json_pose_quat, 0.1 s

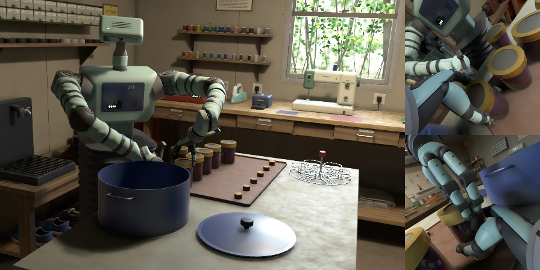R 518 132 43, 38 86 -34, 92 -40 0, 56, tips 13 5 104, 20 73 105, 6 75 105. L 515 123 105, 0 0 -100, 85 53 -1, 69, tips 12 1 104, 20 -80 105, 6 -80 105. Base. Camera 1938 -498 571, -88 43 -23, 43 90 5
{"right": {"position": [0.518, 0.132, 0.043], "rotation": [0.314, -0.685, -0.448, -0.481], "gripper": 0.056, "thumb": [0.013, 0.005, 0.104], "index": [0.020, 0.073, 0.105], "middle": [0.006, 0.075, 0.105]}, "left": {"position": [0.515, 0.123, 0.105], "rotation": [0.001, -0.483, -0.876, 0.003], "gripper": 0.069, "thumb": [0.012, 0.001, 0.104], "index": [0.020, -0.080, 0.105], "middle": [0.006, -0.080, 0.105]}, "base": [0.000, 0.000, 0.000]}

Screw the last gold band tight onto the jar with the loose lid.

{"right": {"position": [0.519, 0.132, 0.043], "rotation": [0.313, -0.685, -0.449, -0.480], "gripper": 0.041, "thumb": [0.014, 0.034, 0.100], "index": [0.019, 0.058, 0.104], "middle": [0.005, 0.061, 0.103]}, "left": {"rotation": [0.001, -0.487, -0.874, 0.002], "gripper": 0.051, "thumb": [0.014, -0.027, 0.102], "index": [0.019, -0.067, 0.106], "middle": [0.006, -0.068, 0.104]}}
